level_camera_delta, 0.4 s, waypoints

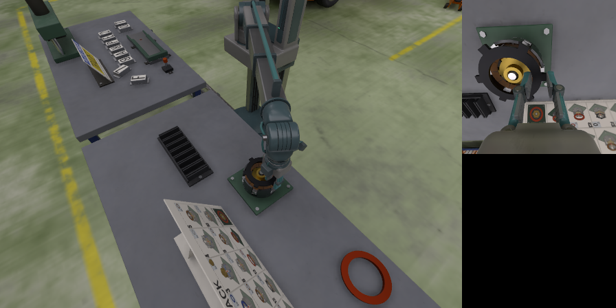R 126 626 345, 5 100 3, 58 -1 -81, 28. Base. Camera 735, -2 81 59, 100 2 0

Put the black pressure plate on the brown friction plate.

R499508500501500500472 B500500500
